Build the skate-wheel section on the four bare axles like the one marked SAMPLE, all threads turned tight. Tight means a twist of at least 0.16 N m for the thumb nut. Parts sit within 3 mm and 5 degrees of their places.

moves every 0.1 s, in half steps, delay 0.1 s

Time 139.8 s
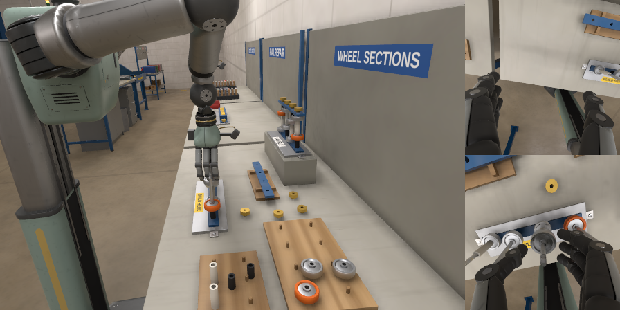C521 R480585451501600500490500400055t500464645i523534646m500536647r477533647e491476386 L470547557500600500517500401126t500576645i523426647m500426647r477426647e408456593

R533442457500508500500i500508500e477464441
R554476431499514502500m500503500
R565504416499518502500t500497500
R565518414500520500500
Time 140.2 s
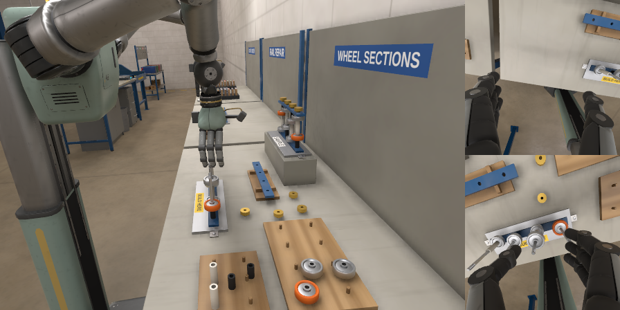C521 R489575440500600500483500401072t500455645i523543646m500544646r477543647e485473371 L470547557500600500517500401126t500576645i523426647m500426647r477426647e408456593

R561526415500522500500
R556528415500524500500
R554528416501528498500e477520452
R552530415499530497500
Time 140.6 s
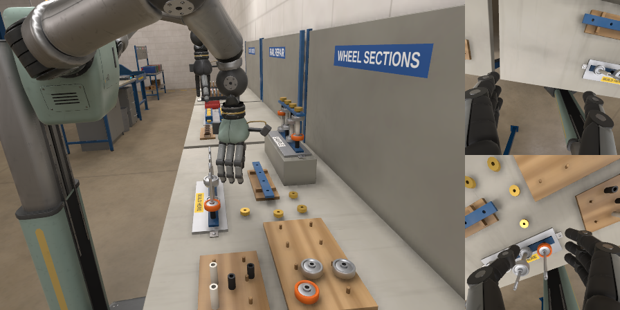C521 R503581422499600500466500406072t500454645i523543646m500544647r477543647e480478357 L470547556500600500517500401126t500576645i523426647m500426647r477426647e408457593

R550532415498530499500
R549536412500532500500
R548534414501532498500
R545534412500532500500
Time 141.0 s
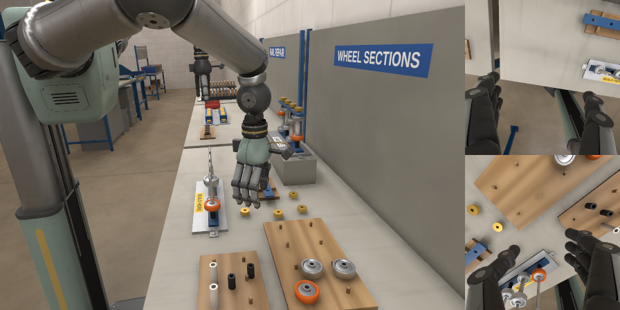C521 R515588403500600500445500417072t500454645i523543646m500544647r477543647e475484349 L470547556500600500517500401126t500576645i523426647m500426647r477426647e408457593

R543532412500530500500
R540532413499528497500e487532479
R539534410499524497500
R535534409500522500500
